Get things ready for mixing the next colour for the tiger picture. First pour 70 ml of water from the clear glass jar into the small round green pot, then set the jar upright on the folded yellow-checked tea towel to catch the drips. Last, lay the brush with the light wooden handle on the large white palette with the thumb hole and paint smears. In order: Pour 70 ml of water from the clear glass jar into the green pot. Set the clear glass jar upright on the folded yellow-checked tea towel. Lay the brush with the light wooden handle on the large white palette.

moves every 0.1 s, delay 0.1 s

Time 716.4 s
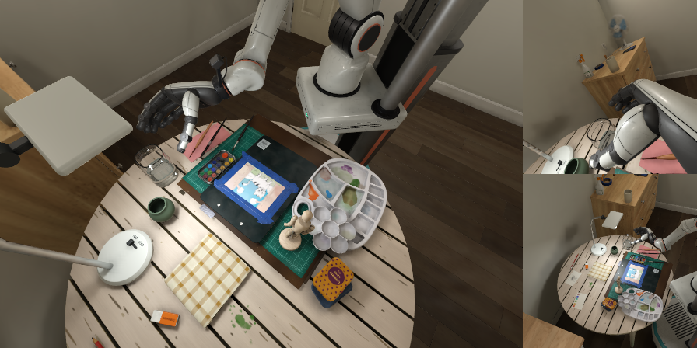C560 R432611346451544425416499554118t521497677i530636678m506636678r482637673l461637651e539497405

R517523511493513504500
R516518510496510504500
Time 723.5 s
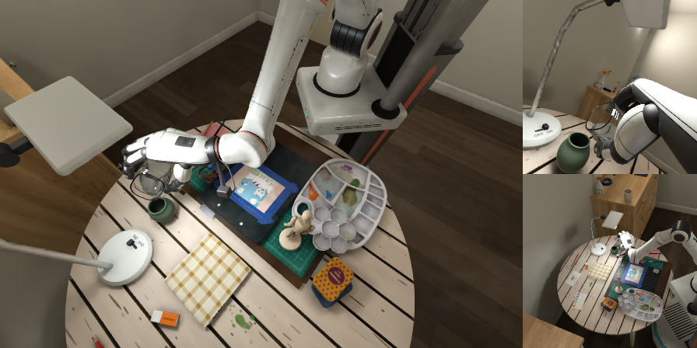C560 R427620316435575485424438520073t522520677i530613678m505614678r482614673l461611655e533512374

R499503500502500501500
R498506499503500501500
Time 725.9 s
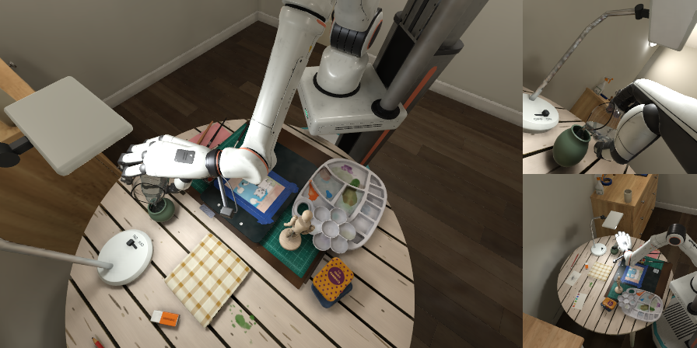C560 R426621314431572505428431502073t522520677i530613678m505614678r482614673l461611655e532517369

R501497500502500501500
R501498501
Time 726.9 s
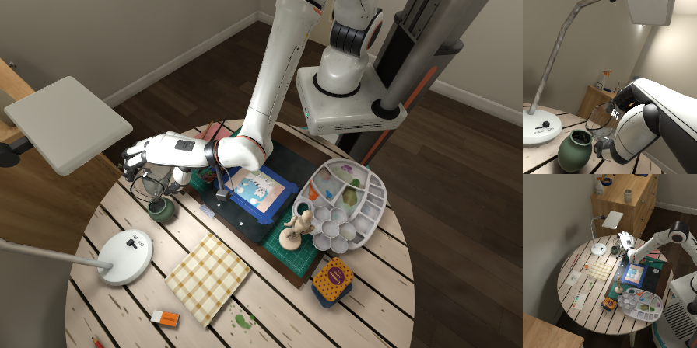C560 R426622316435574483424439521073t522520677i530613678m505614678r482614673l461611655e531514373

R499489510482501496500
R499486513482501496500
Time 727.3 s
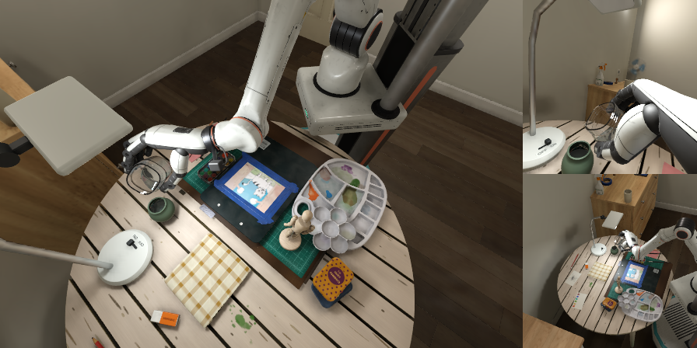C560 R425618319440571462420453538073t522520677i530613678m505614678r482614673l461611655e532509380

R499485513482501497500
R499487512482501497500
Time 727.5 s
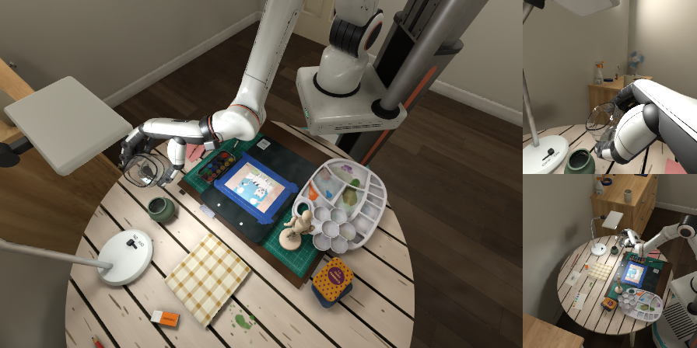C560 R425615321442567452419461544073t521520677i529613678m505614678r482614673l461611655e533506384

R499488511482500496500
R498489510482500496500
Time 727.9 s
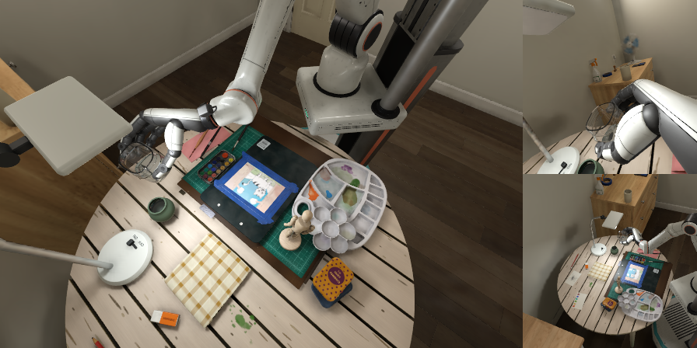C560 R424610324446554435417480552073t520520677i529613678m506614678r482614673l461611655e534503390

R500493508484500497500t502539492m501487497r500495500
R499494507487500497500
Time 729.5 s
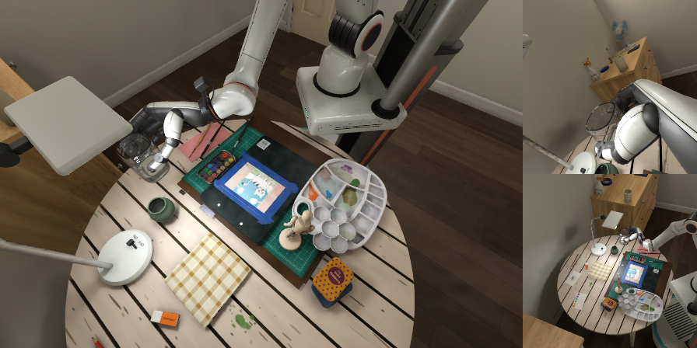C560 R424606326448538423417499555073t520520677i529613678m506614678r482614673l461611655e533502394

R510499488500496500500
R516499477500493500500
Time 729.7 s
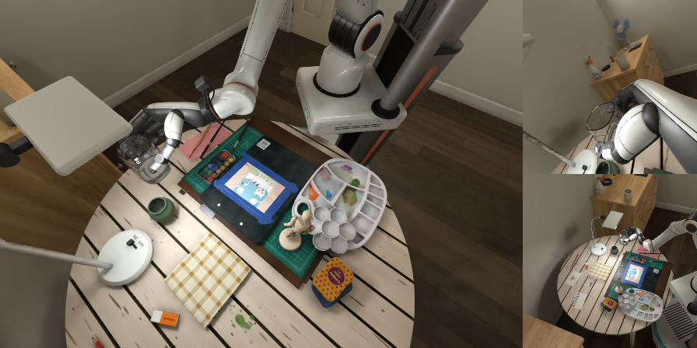C560 R425607324450537422415499553073t521520677i529613678m506614678r482614673l461611655e533503394

R520500470500491500500
R523501465500489500500
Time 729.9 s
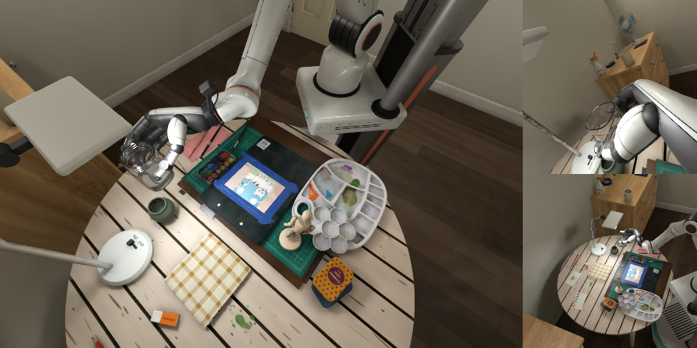C560 R429607318455537419412499548073t522520677i529613678m506614678r482614673l461611655e533503393

R526501461499488500500
R527501459499488500500
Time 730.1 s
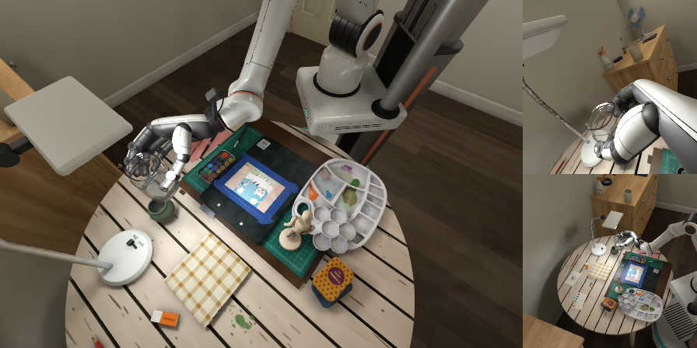C560 R434608310462537415409499541073t522520677i529613678m506614678r482614673l461611655e534503391

R526501460500487499500
R526501460500487499500
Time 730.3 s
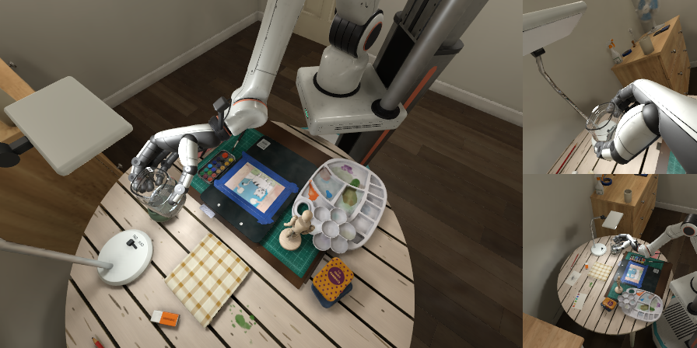C560 R441608300470537412405499533073t522520677i529613678m506614678r482614673l461611655e534504388

R526500460499487500500
R527501458500487500500
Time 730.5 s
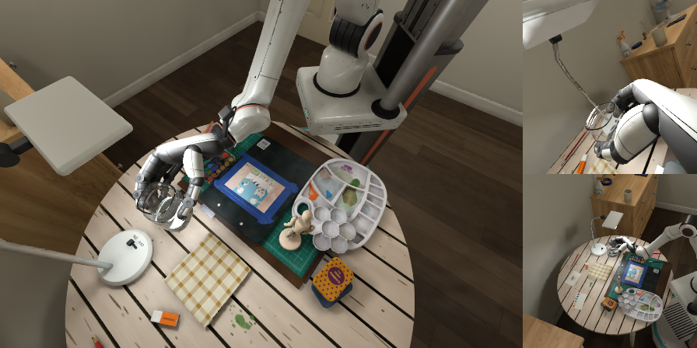C560 R447609291478537410403500523073t522520677i529613678m506614678r482614673l461611655e535505386

R525501460500488500500
R526502460500488500500
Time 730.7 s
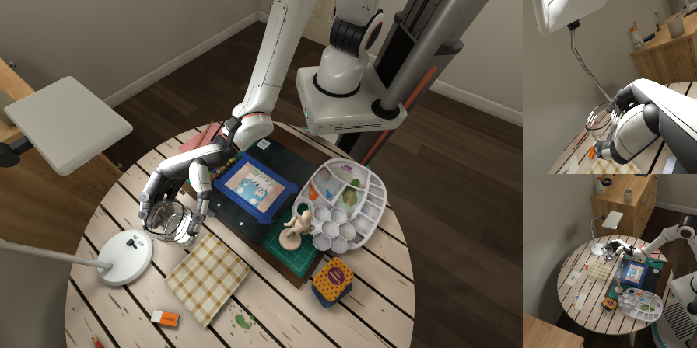C560 R453609281487537408401500514073t522520677i529613678m506614678r482614673l461611655e535506383

R525505461499488500500
R520514469499492500500
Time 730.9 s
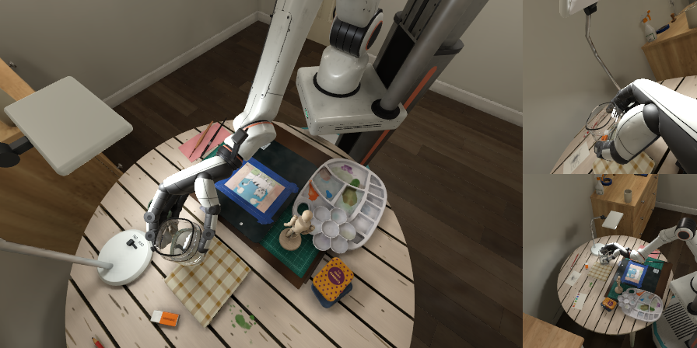C560 R459611272495537407400500505073t522520677i529613678m506614678r482614673l461611655e535508380

R515523478500496500500
R510523487
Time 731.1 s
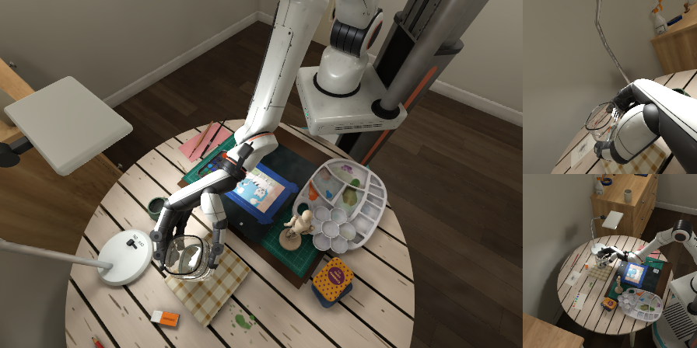C560 R463615265500536407400500500073t522520677i529613678m506614678r482614673l461611655e533511376

R507519493
R503513498
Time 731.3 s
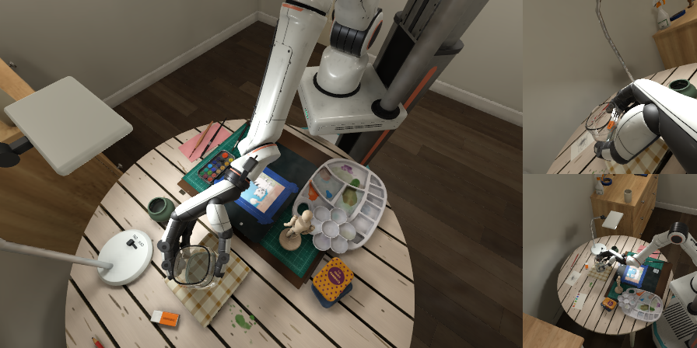C560 R465620262501536407400500499073t522520677i529613678m506614678r482614673l461611655e532515371

R502509500
R501504501
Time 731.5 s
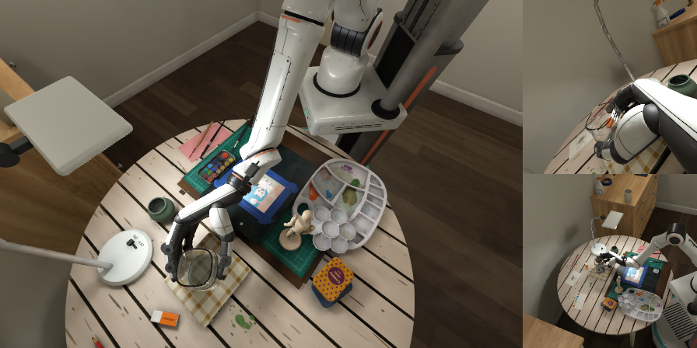C560 R466623262501536407400500499073t522520677i529613678m506614678r482614673l461611655e531517369

hold
hold
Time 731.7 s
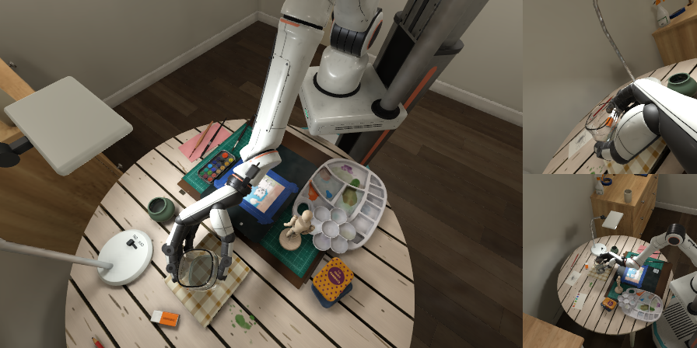C560 R466624262501536407400500499073t522520677i529613678m506614678r482614673l461611655e531518368

Rt501520498i500489499m500493499r500498500
Rt499500500i500499500m500499500r500499500
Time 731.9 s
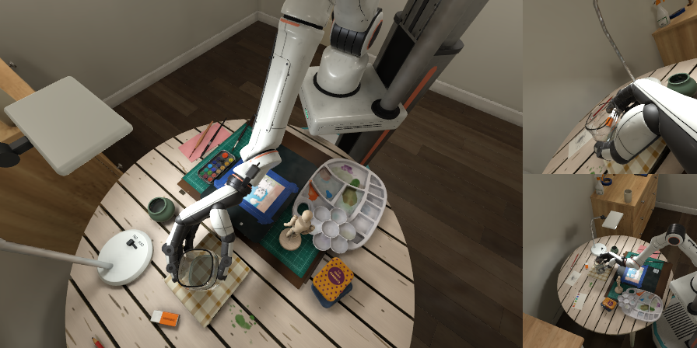C560 R466624262501536407400500499073t522520677i529613678m506614678r482614673l461611655e531518368

Rt500499500i500501500m500501500r500501500l500501500
Rt500499500i500502500m500502500r500502500l500502500
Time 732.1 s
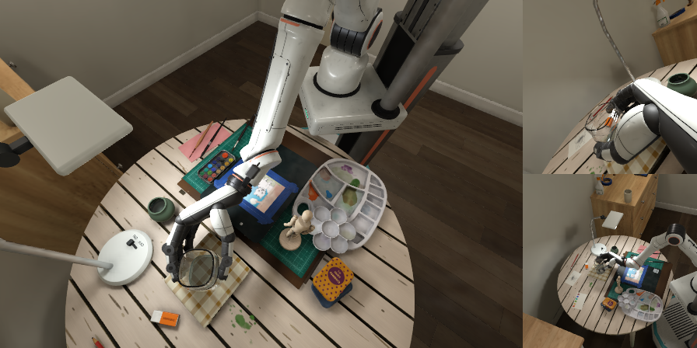C560 R466624262501536407400500499076t522517677i530614678m506615678r482614673l461611655e531518368

Ri500502500m500503500r500503500l500503500
Rt500499500i500503500m500503500r500503500l500504500
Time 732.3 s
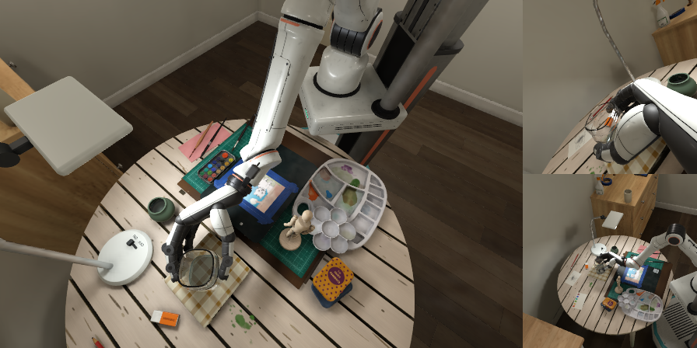C560 R466624262501536407400500499078t522516677i530615678m506616678r482615673l461612655e531518368

R500499501t500492500i500508500m500508500r500508500l500513500
Rt500487500i500513500m500512500r500512500l501512500
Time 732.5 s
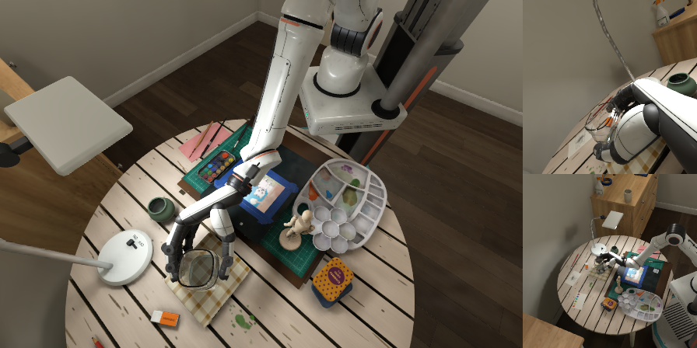C560 R466624262501536407400500499081t522516677i530617678m506618678r482618673l461616655e531518368

Rr500511500l501509499
Ri500505500l500507498
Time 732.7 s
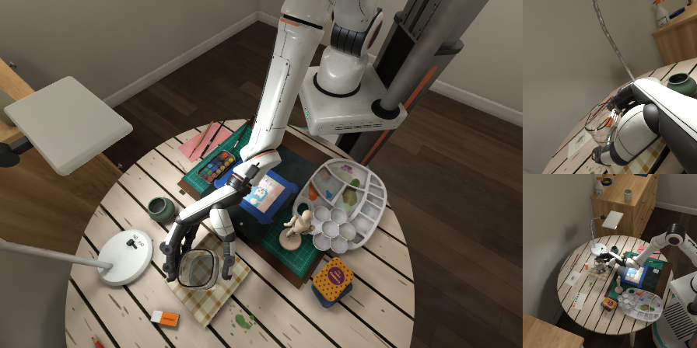C560 R466624262501536407400500499099t522506677i530627678m506627678r482626673l461626655e531518368

Rt500499500m500501500
hold
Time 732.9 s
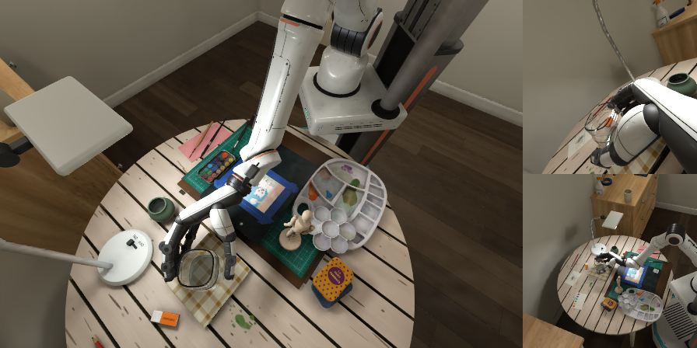C560 R466624262501536407400500499104t522503677i530629678m506629678r482630673l461630654e531518368

R501497506
R501495514
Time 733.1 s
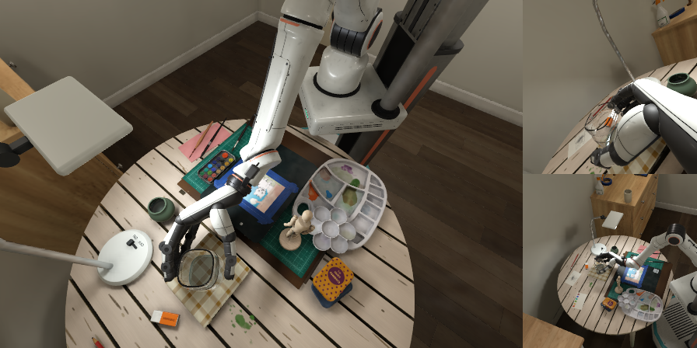C560 R466624262501536407400500499104t522504677i530629678m506629678r482630673l461630654e531518368

R500491526
R500488538
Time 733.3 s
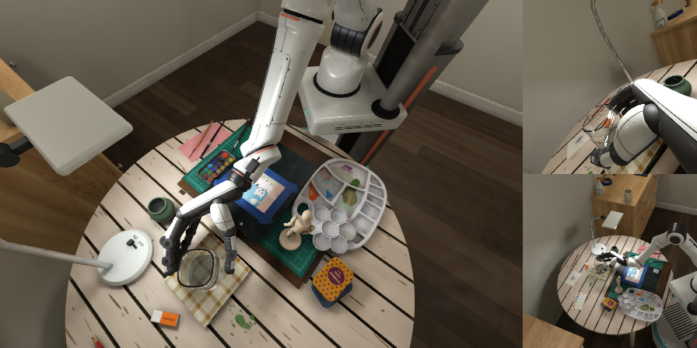C560 R466623266501536407400500499104t522504677i530629678m506629678r482630673l461630654e531516370

R499485545
R497485546
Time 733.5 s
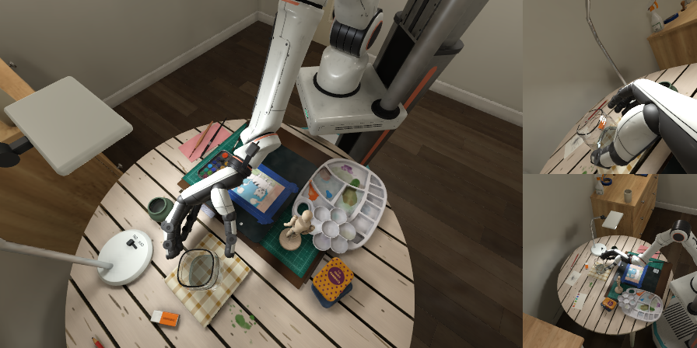C560 R466620275500537407400500500104t522504677i530629678m506629678r482630673l461630654e531513375

R495487540
R496490530
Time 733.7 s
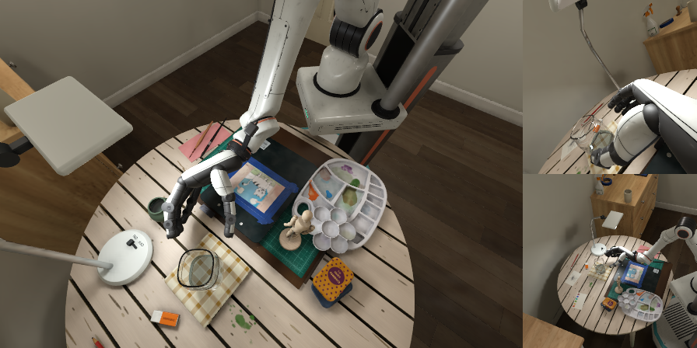C560 R465617285500537407400500500104t522504677i530629678m506629678r482630673l461630654e532509381

R498493519
R499496509
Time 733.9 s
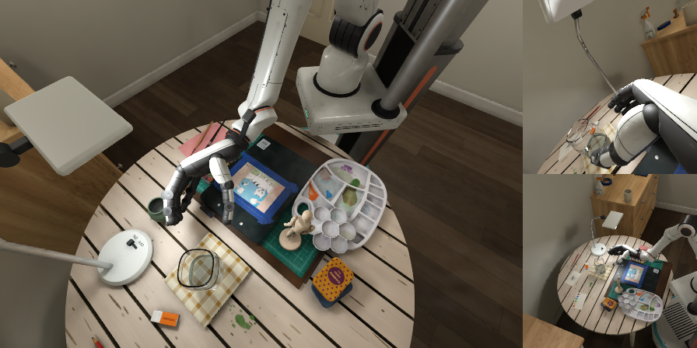C560 R464615290501536407400500499104t522504677i530629678m506629678r482630673l461630654e532506385

hold
hold
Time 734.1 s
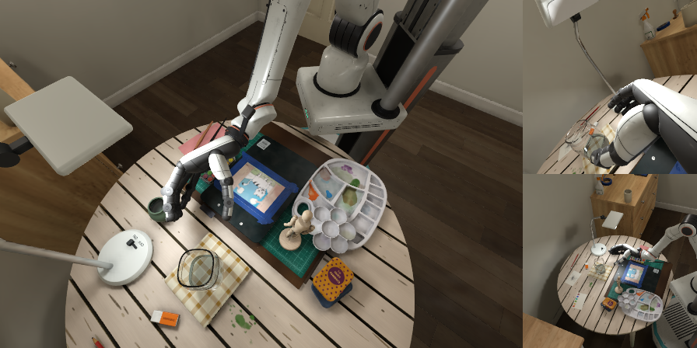C560 R464615292501536407400500499104t522504677i530629678m506629678r482630673l461630654e532505387

hold
hold
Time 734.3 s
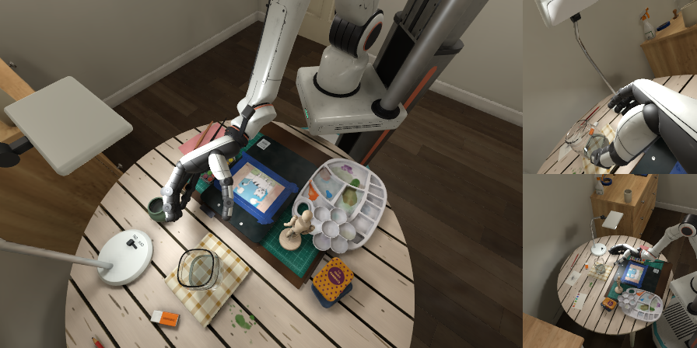C560 R464615291501536407400500499104t522504677i530629678m506629678r482630673l461630654e532505387

hold
Rt500498500i499503500m500492498r500498499
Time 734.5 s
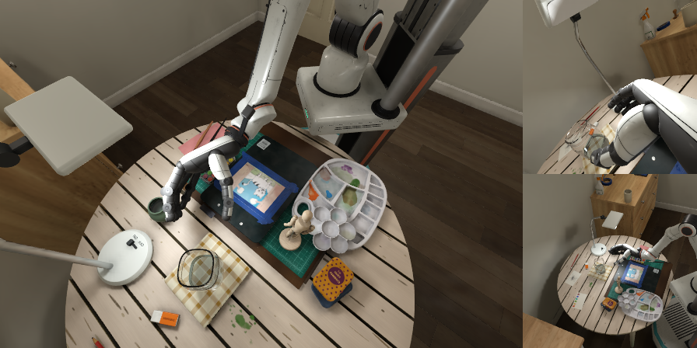C560 R464615291501536407400500499104t522504677i530629678m506629678r482630673l461630654e532505387

Rt500492500i497509500m500468487r500475495l501490503
Rt500486499i494515499m502440457r502441472l505455499
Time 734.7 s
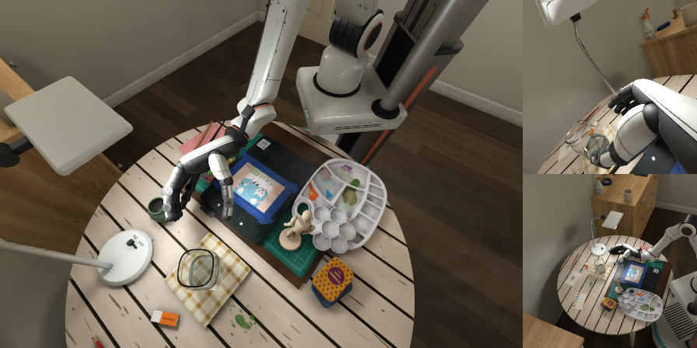C560 R464615292501536407400500499104t522502677i529631678m506623676r482627672l461630654e532506387

Rt500485498i493514498m503447438r504434437l510427468
Rt500489498i495508498r503461433l507442434
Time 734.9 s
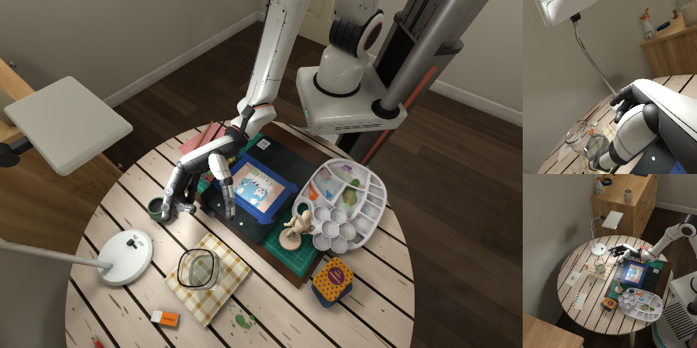C560 R464615292501536407400500499096t521492676i525643678m507576646r484580653l465594657e532506387

Ri498503499m501494478r501490457l503478441
Rt500498500m500498491r500500485l499503469
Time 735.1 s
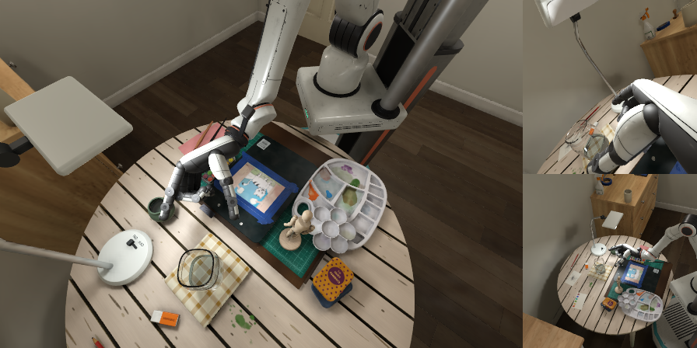C560 R464615292501536407400500499099t521485675i522648676m508562613r486557603l470551604e532505387

Rm500500494r500501496l500503491
Rt500508502i500492502r501500498l501501495
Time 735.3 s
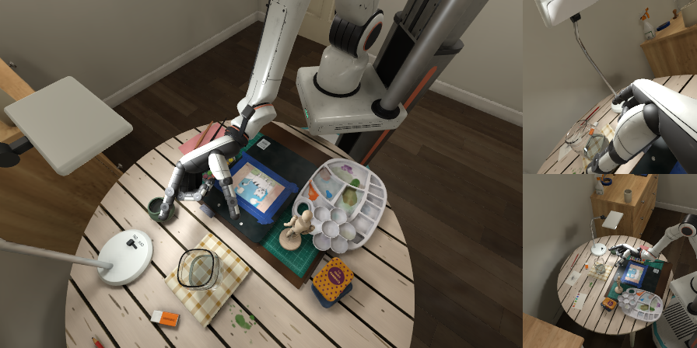C560 R464615292501536407400500499100t521484675i521649676m508561608r485557596l469555588e532505387

R501498504501500499500t500514502i500486502l501500497
R501497508502500498500t500512501i500484501m500500499r500500499
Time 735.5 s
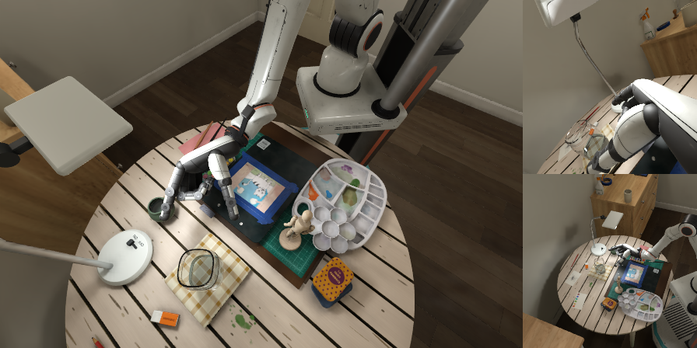C560 R464615292501537407400500499092t522489676i522643678m509562606r486557594l470556586e532505387

R500496514504499498500t500511500i500488500
R499495519507498497500t500510500i500489500
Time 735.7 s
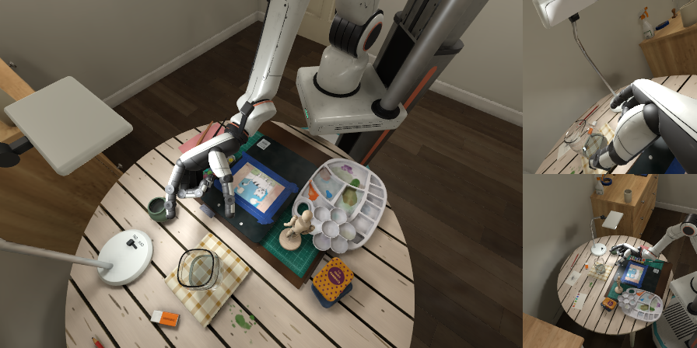C560 R464615294502538408400502499077t522498677i522631678m509562606r486557594l470556585e533504388

R499495523509498497500t500511500i500488500
R500496527510499497500t500510500i500489500
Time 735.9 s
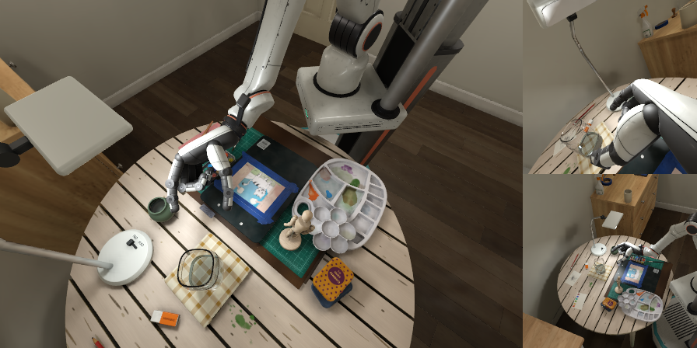C560 R463614298504544410400505498067t522505677i522624678m509562605r486557594l470556585e535502392

R500498529511500497500t500509500i500489496
R498499529512501497500t500509500i500488488
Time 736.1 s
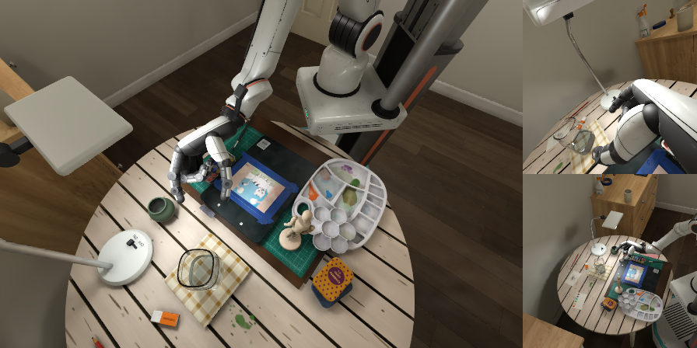C560 R463614304505550414400507498057t522511677i522617678m509562605r486557594l470556585e539499397

R497500528512501497500t500508497i501488481
R496500528512502497500t500509493i502489484
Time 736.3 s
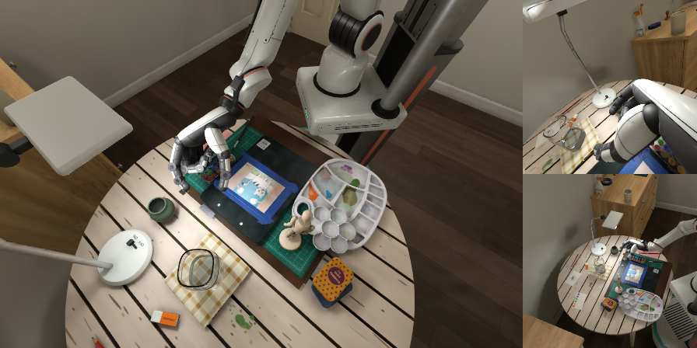C560 R463615311506558419400509500046t522517677i522606669m509562605r486557594l470556585e542497401

R494501528512503498500t500510486i502490492
R494502526512503499500t501508485i502490498
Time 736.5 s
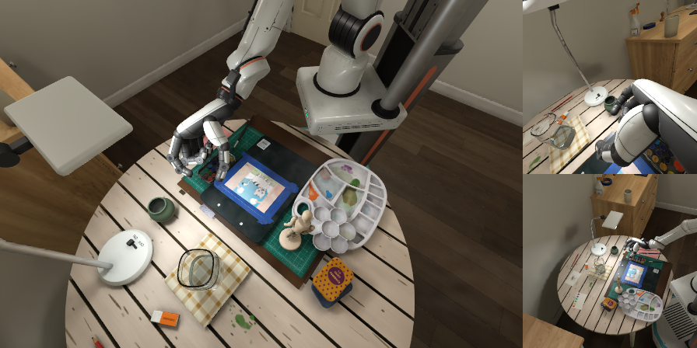C560 R461615317505565424401511503036t522524672i523599658m509562605r486557594l470556585e546495405

R493502524511503498500t501505488i501494499
R492502524511503498500t501507492i500495500
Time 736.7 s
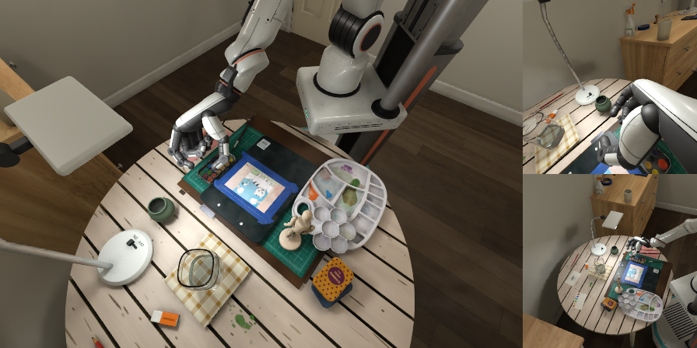C560 R460616323504571430401512506026t523530661i525593657m509562605r486557594l470556585e548494407

R491501523512503499500t501510496i500497500
R491501522512503499500t501509498
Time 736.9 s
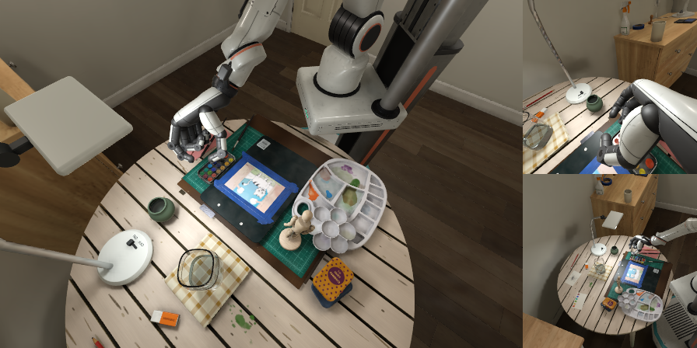C560 R458617329504576436401513509021t523534656i524591657m509562605r486557594l470556585e550493409

R491500520511503499500t501507499
R493499517509502499500t501503499
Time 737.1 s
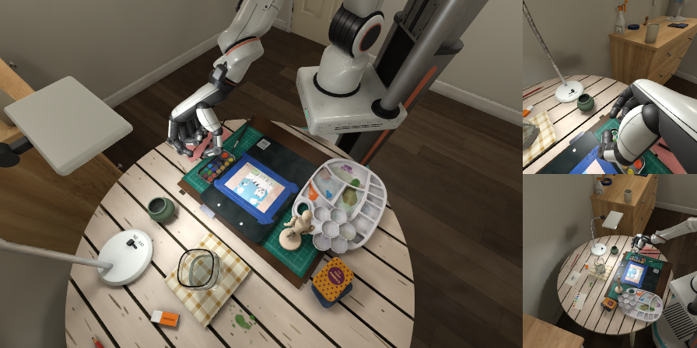C560 R456618334503582443402513513015t524540655i525590657m509562605r486557594l470556585e551493410

R494499515508502498500t501502500
R493500518509502498500t500498500i500498499
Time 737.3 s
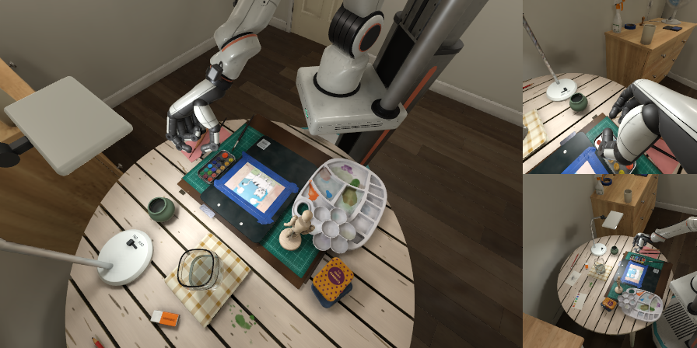C560 R454618337503585448402512515012t524542655i525590657m509562605r486557594l470556585e552493410

R491500522510502498500t500502499i501495498m500500498r500500498l500500498
R492501524511502499500t500501500i500500499m500500501r500500501l500500499
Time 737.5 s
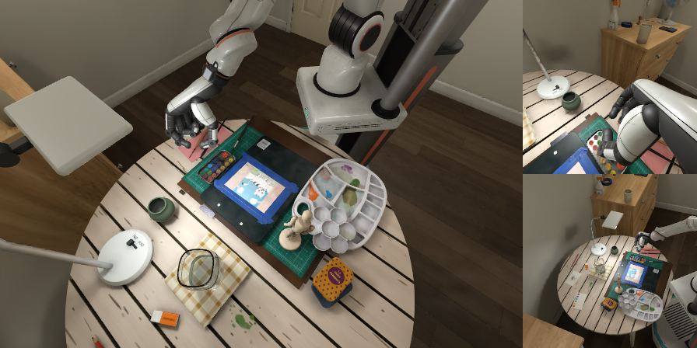C560 R452619342503589454402513518013t524542655i525589657m509561605r486557594l470556585e552493410

R492502525512503499500i500501500r500500501
R493504525512503499500l501500501
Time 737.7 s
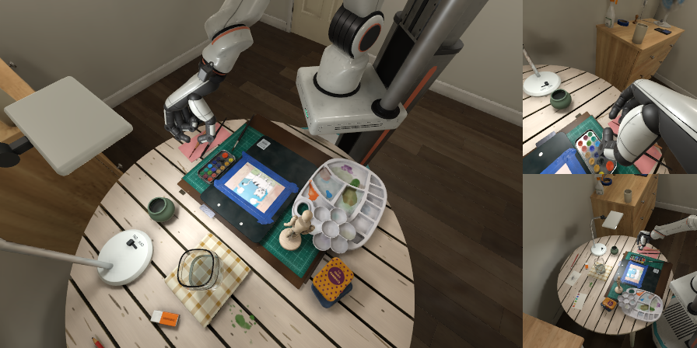C560 R451620348503592461403512520011t525543654i525589656m509561605r486557593l470556584e551493410

R493506525512503499500
R494509525512503499500
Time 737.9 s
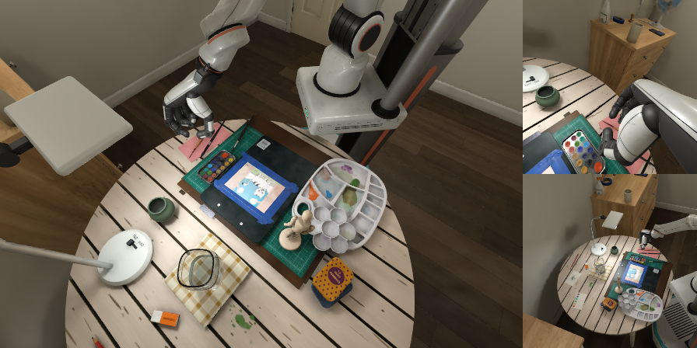C560 R449621353504595469404511524011t525543655i525590656m509561606r486557594l470556584e551493410

R495511526512503499500
R496515526512502500500
